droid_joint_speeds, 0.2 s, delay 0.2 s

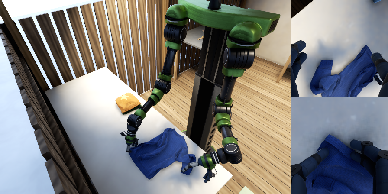R joints -15 16 67 9 -44 166, 608 -70 20, 0 0 -100, -91 -41 0, 38, tips 0 -28 145, 12 27 146, -12 27 147. L joints 43 -6 109 65 -85 94, 481 373 173, 46 -16 -87, 61 -66 44, 118, tips 0 68 145, 12 -67 147, -12 -68 147. Torso joints 747. Base. Camera 919 590 1134, -43 -62 -66, -79 61 -5

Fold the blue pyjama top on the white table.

[0.00, 0.00, -0.01, 0.00, 0.00, 0.00, 0.72, 0.000, 0.010, 0.000, 0.000, -0.013, 0.000, 0.000, -0.015, 0.002, -0.01, 0.01, -0.01, 0.00, 0.00, 0.00, 0.06, 0.000, 0.000, 0.000, 0.000, 0.000, 0.000, 0.000, 0.000, 0.000, 0.000, 0.000, 0.000, 0.00]
